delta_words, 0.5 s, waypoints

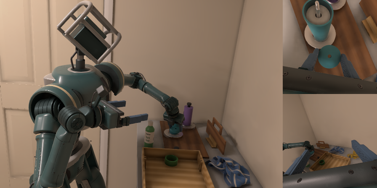R -3 350 833, 79 7 61, 61 1 -79, 110. L 254 713 1475, 26 87 41, 85 0 -53, 56. Base. Camera 1619, 2 33 94, 100 -7 0

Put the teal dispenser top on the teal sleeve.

R right 0 L right 4 up 91 away 58 close 5 B500500500
